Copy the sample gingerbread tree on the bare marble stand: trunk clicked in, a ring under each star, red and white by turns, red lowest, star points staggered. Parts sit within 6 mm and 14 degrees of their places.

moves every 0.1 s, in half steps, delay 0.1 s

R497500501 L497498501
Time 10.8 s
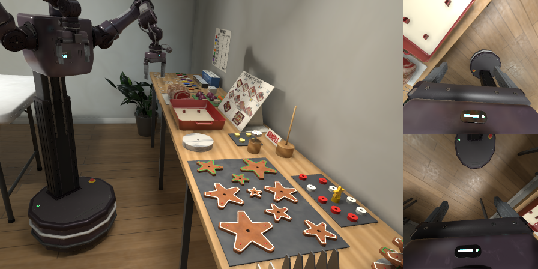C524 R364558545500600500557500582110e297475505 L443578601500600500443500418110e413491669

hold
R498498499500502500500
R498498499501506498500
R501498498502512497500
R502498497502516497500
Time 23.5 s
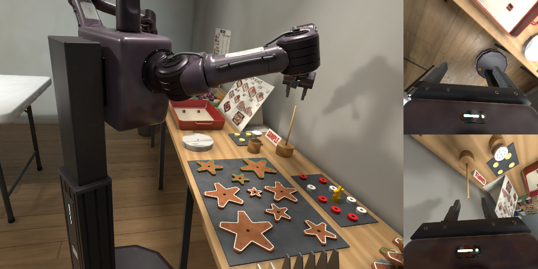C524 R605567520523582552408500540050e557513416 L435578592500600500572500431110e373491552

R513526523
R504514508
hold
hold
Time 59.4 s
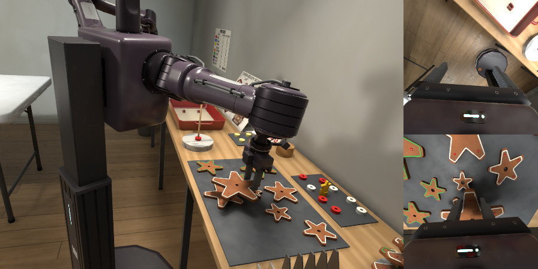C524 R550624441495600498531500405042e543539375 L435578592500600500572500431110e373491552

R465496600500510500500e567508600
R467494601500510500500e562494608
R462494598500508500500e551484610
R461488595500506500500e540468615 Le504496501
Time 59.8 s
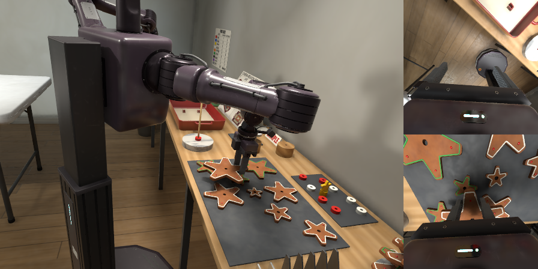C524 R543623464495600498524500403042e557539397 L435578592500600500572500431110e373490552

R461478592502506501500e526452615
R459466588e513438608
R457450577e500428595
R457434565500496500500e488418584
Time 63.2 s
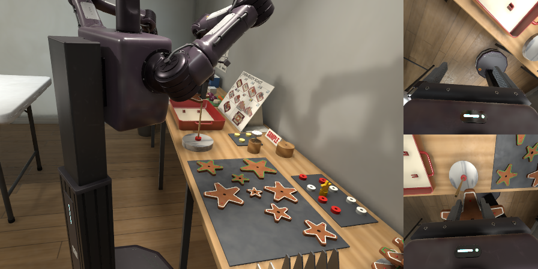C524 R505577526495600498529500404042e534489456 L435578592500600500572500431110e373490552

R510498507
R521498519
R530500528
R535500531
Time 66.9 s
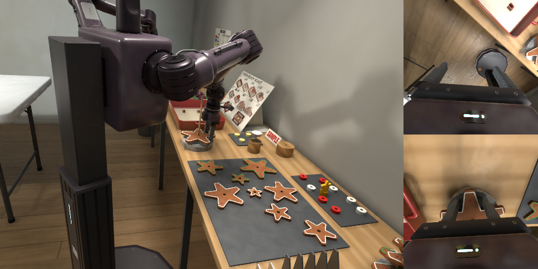C524 R520627539496600498529500404056e536517476 L435578592500600500572500431110e373490552

R550454474
R576460453500500500486
R590468440501500498500e549486436
R589474435502500494500e549494432
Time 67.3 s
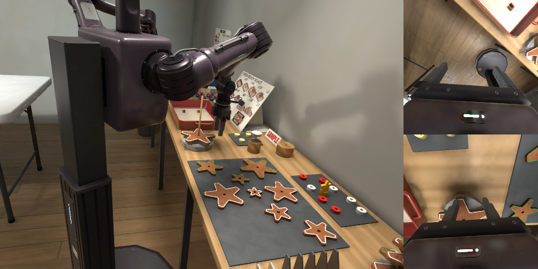C524 R534619530496600499529500404054e544511465 L435578592500600500572500431110e373490552

R586480431504498488500e544498429
R586486428504496483500e542502422
R584490427505498482500e540514421
R585490425507498483500e533510416
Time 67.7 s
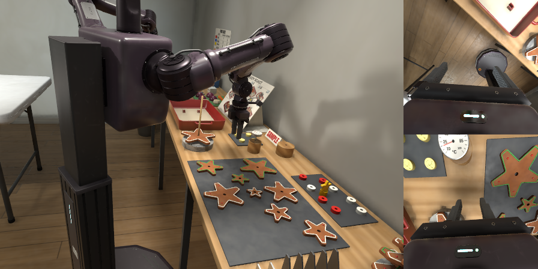C524 R553615515507600502530500405042e553512446 L435578592500600500572500431110e373490552

R587492426506496485500e530518414
R587494426504496483500e525522415
R587498426505498482500e520532412
R587498426507498483500e515542408
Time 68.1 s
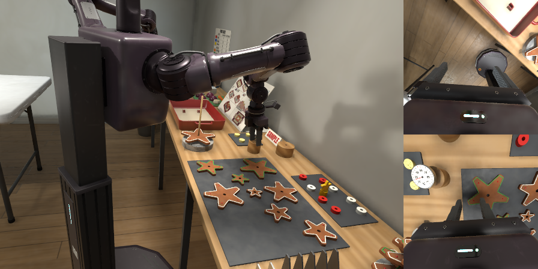C524 R572614499520598507533500406042e559516426 L435578592500600500572500431110e373490552

R585498425507498483500e506538410
R585498425507498483500e498536411
R587498426507498483500e491534414
R586496428507496483500
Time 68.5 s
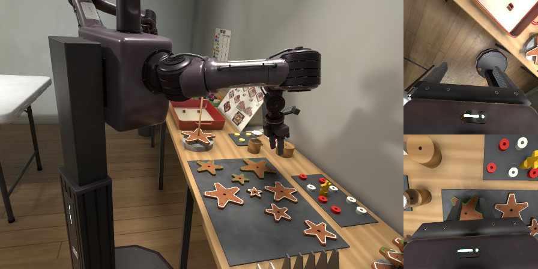C524 R591614482531594512535500406042e558525404 L435578592500600500572500431110e373490552

R586496428507496483500
R584496427507498483500e477536428
R584496427507498483500
R584496427507498483500
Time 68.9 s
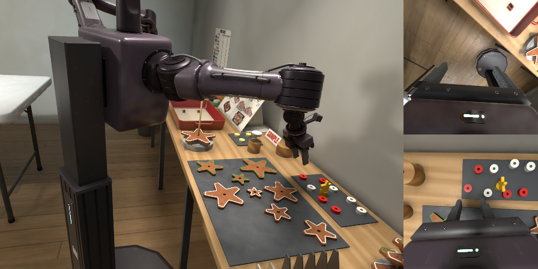C524 R609614466542589517537500407042e552532387 L435578592500600500572500431110e373490552

R586500428507498483500
R585504430507496483500
R582512430507496483500
R581518432507498483500
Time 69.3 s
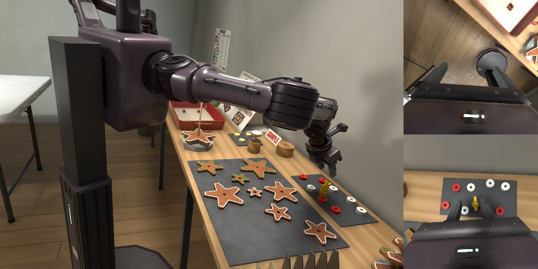C524 R628615450552582522539500408042e546536378 L435578592500600500572500431110e373490552

R579526431507498483500
R577532434509496484500
R570540441509496484500
R558544450507498486500
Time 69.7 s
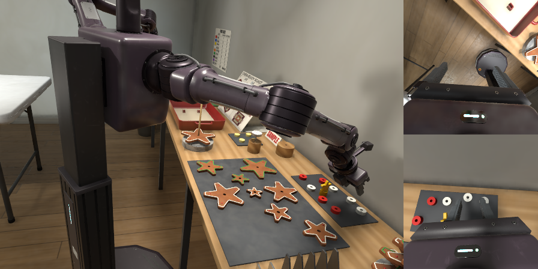C524 R645623435561574528541500409042e545538377 L435578591500600500572500431110e373490552

R535544471504498491500
R512542489
R500524500501500498500
hold
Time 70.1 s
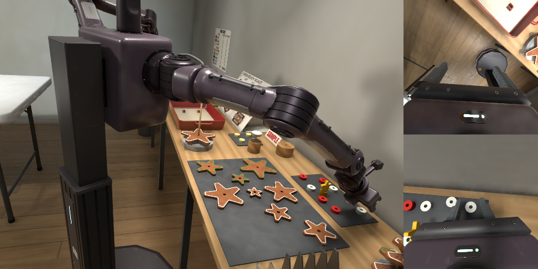C524 R651631430564571529542500409042e548540382 L435578592500600500572500431110e373490552

R496498502
hold
hold
R496506502
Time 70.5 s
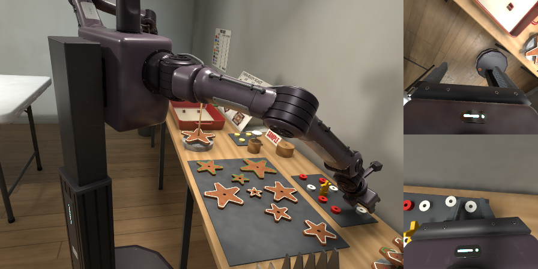C524 R651631430564571529542500409042e549540382 L435578591500600500572500431110e373490552

R495514504
R496516502
R497514501
R497508501
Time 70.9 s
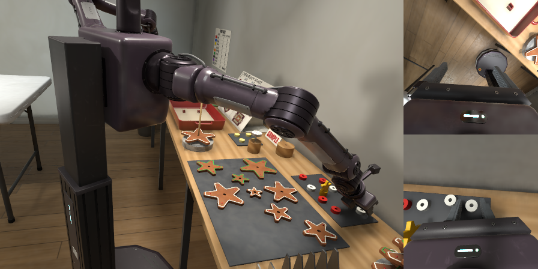C524 R650635431564571529542500409042e550541384 L435578592500600500572500431110e373490552

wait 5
R497496501
hold
hold
hold
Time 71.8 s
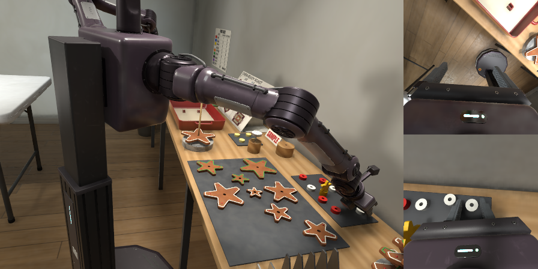C524 R650635431564571529542500409042e550541384 L435578591500600500572500431110e373490552

R497498501500500500482
hold
hold
hold
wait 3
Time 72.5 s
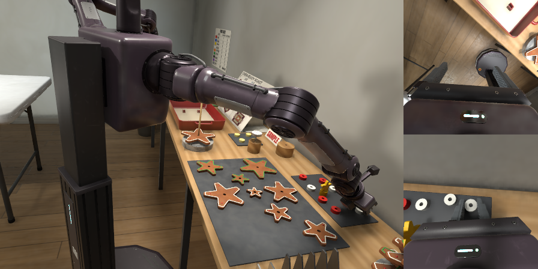C524 R650636431564571529542500409028e550541384 L435578591500600500572500431110e373490552

hold
R496486499
R496466499
R486448510500496500500
R467436523500490500500
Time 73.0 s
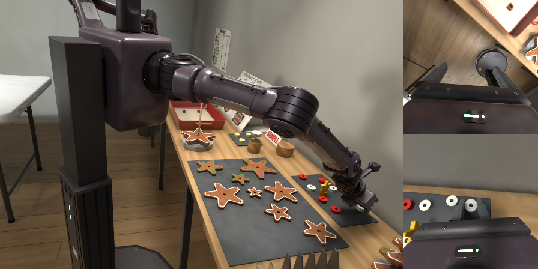C524 R649629432564571530543500410028e547540380 L435578591500600500572500431110e373490552

R444438539500482500500
R425452553500476500500
R414462562500474500500
R413466564500472500500
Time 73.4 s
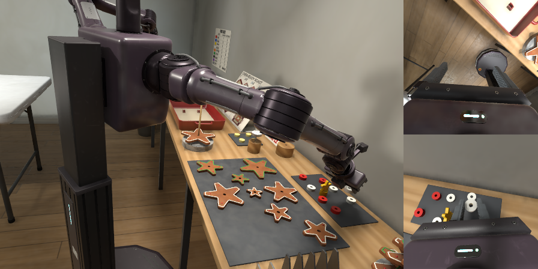C524 R635619443559571540557499418028e540539371 L435578591500600500572500431110e373490552

R413466564502470501500
R413466564502472501500
R411468563500472500500
R411468563500472500500
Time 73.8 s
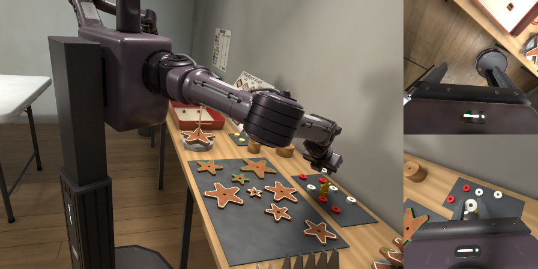C524 R616611457549571551573499432028e535540367 L435578592500600500572500431110e373490552

R411466563500472500500
R411466563500472500500
R412466561502472501500
R412466561502472501500
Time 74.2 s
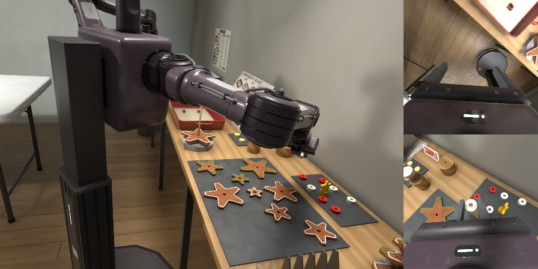C524 R597604471537571561586500448028e534540366 L435578592500600500572500431110e373490552

R410466560500472500500
R410466560500472500500
R410466560500472500500
R410466560499472502500
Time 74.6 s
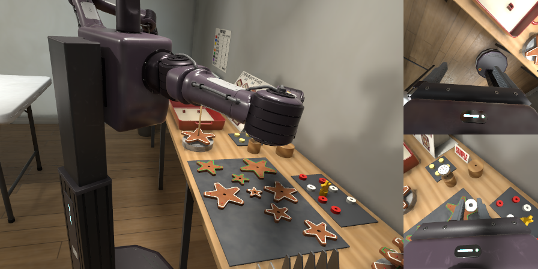C524 R578597485523571567595499467028e537539368 L435578592500600500572500431110e373490552

R413466559500472500500
R412466558500472500500
R410466557500472500500
R412466558502472501500e538480550 Le505500503
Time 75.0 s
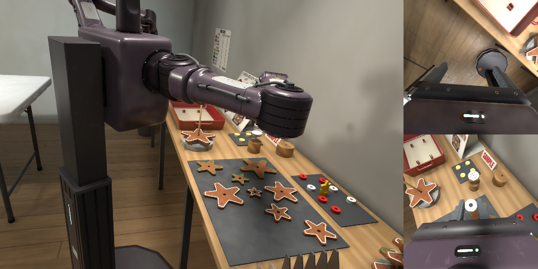C524 R559590499509571570599499488028e544537376 L435578592500600500572500431110e373490552

R412466558502472501500
R412464558500472500500
R410468557500472500500
R411468555500472500500
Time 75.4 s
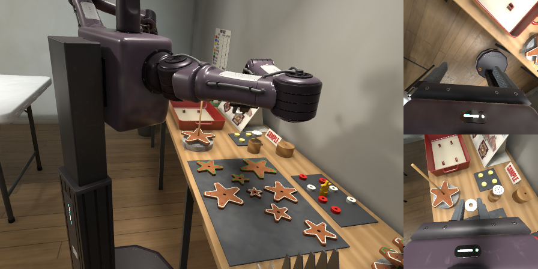C524 R540583513494571570600500509028e553531389 L435578592500600500572500431110e373490552

R412466554500472500500
R414466555502472501500e523466584
R411466555502472501500
R412466554500474500500
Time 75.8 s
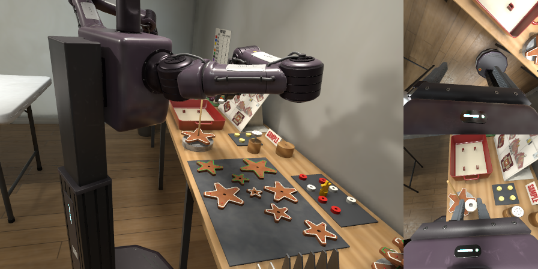C524 R521576526479571567595500530028e558524407 L435578592500600500572500431110e373490552

R420472549500478500500
R433484541502484501500
R454498529502492501500
R477514513
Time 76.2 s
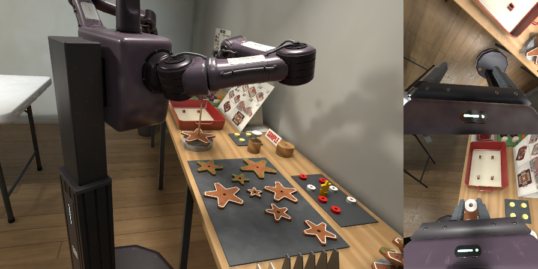C524 R507573536471571564591500542028e560520423 L435578592500600500572500431110e373490552

R492516502
hold
hold
hold
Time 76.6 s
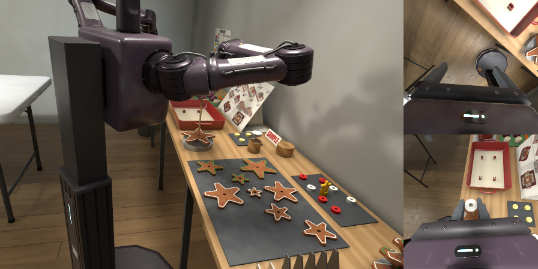C524 R506575536470571564591500542028e560521425 L435578592500600500572500431110e373490552

hold
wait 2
R502500497
R503500495
R501500496
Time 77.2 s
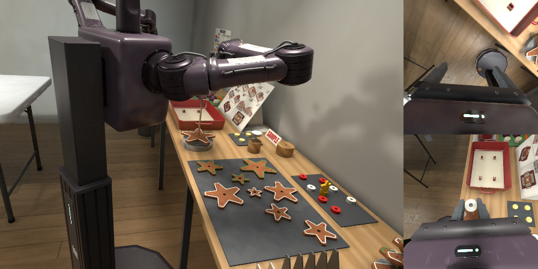C524 R506575537471571564591500542028e560522424 L435578592500600500572500431110e373490552

hold
hold
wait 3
R502500497
R504502498
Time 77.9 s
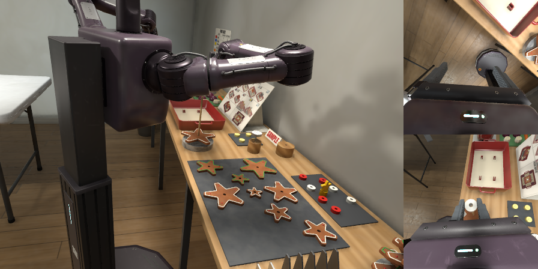C524 R506575536471571564591500542028e560522425 L435578592500600500572500431110e373490552

R501504498
R499506497e500494500
Re499496502
hold
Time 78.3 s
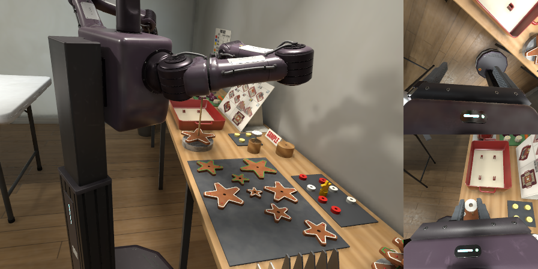C524 R506576537470571564591500542028e560521425 L435578592500600500572500431110e373490552

hold
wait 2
R499506497
R499514497
R499524497
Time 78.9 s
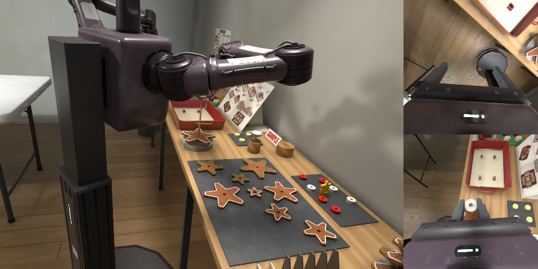C524 R506577537471571564591500542028e560522425 L435578592500600500572500431110e373490552

R499538497
R499560497
R502580497
R499588497
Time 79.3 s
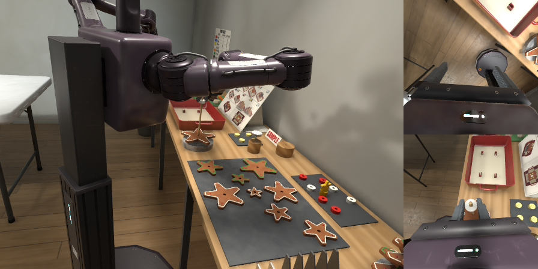C524 R506588537470571564591500542028e561528426 L435578592500600500572500431110e373490552

R499592497e503544514
R499592497e501542516
R501592496e501542513
R501584496
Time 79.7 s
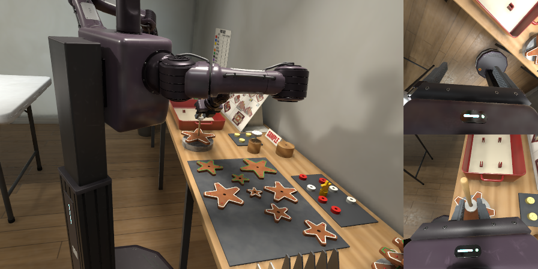C524 R506609537470571564591500542028e561538429 L435578592500600500572500431110e373490552

R501574496
R499552497
R499530497500500500514
R501514496
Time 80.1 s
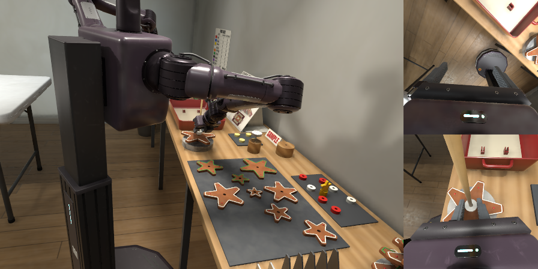C524 R506623537470571564591500542028e561544431 L435578592500600500572500431110e373490552

hold
R499498497
hold
hold
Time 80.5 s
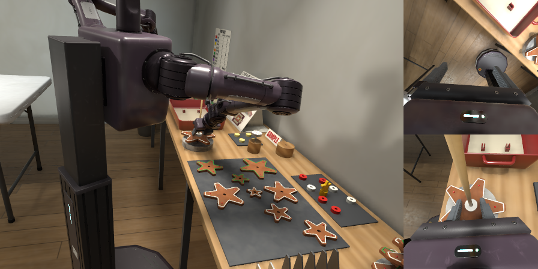C524 R506624537470571564591500542042e561545431 L435578592500600500572500431110e373490552

hold
hold
R506490480
R517478461500500500509
R534466441498500499500
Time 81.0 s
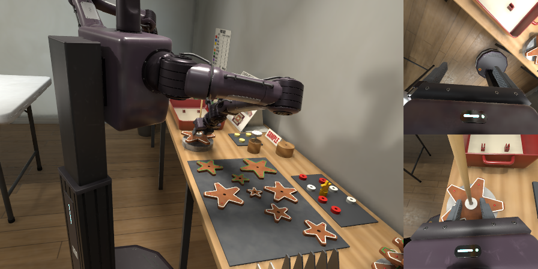C524 R508622533470571564591500542042e561543426 L435578592500600500572500431110e373490552

R547462428493498495500
R559482436484494491500
R569504453473492486500e499460494
R575516462468492483500e500458522
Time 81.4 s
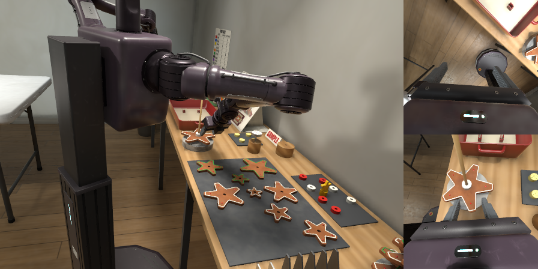C524 R520618519473580554589500545051e561536415 L435578591500600500572500431110e373490552

R575518464468492483500e500466524
R575516462468492483500
R576514460468490480500
R576514460468490480500
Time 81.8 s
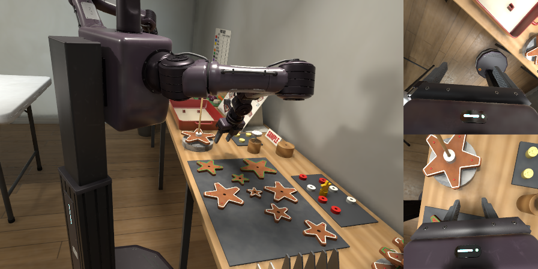C524 R536622511481593532586500551051e561529420 L435578592500600500572500431110e373490552

R575514462469492481500
R575514462470492480500
R575514462471490478500
R573518465471490478500
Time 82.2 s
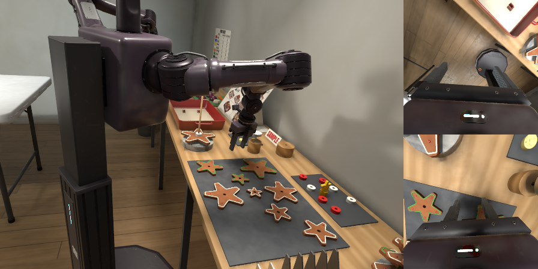C524 R553625503494599509582500557051e560525429 L435578592500600500572500431110e373490552

R563524468475492480500e490488556
R541534479485496487500
R520536489493498493500
R506524492
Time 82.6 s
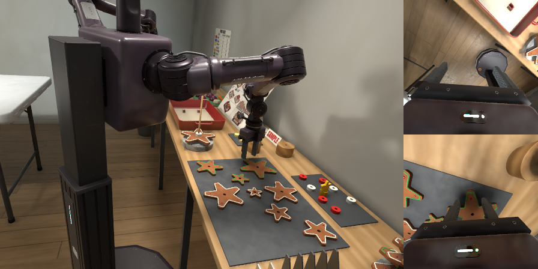C524 R562632499503600496580500560051e559525437 L435578592500600500572500431110e373490552

R501508496500500500500
hold
hold
hold
hold
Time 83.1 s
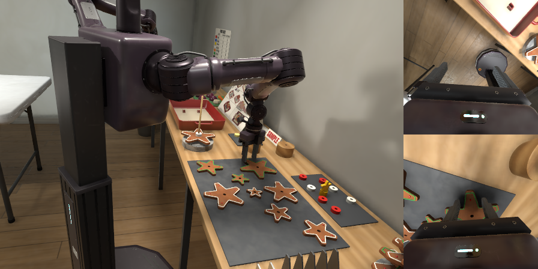C524 R563633498503600496580500560051e559526437 L435578592500600500572500431110e373490552

hold
R498500499
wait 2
R499498497
hold
R501500496
R501506496
R500510493
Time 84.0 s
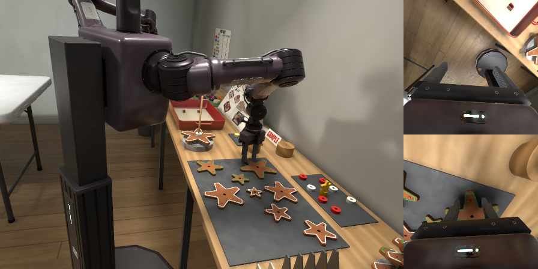C524 R563634498503600496580500560051e560526437 L435578592500600500572500431110e373490552

R502510494
R501510496
R499510497
R499508497
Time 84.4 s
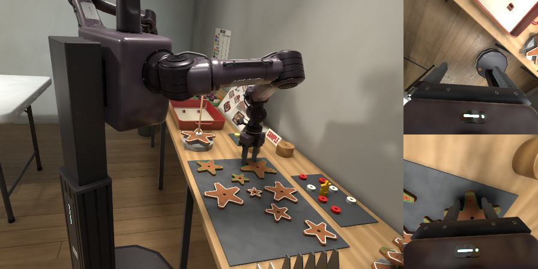C524 R563636498503600496580500560051e560527437 L435578592500600500572500431110e373490552

R499506497
hold
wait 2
R498498499500500500495
hold
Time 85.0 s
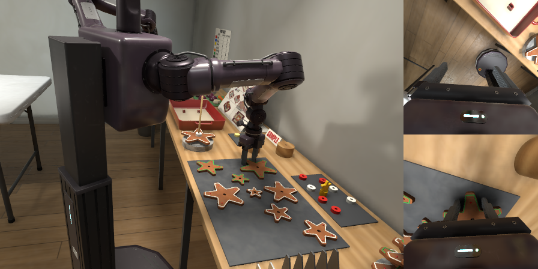C524 R563637498503600496580500560051e560528438 L435578592500600500572500431110e373490552

hold
hold
R499500497500500500495
hold
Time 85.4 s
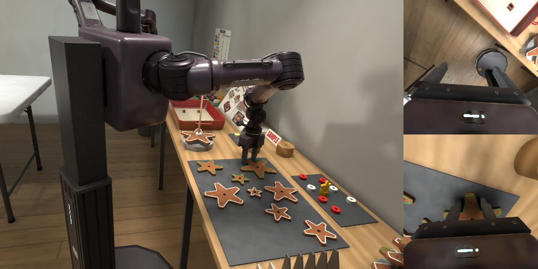C524 R563637498503600496580500560041e560528438 L435578592500600500572500431110e373490552

R499498497500500500495
hold
R499498497500500500495
hold
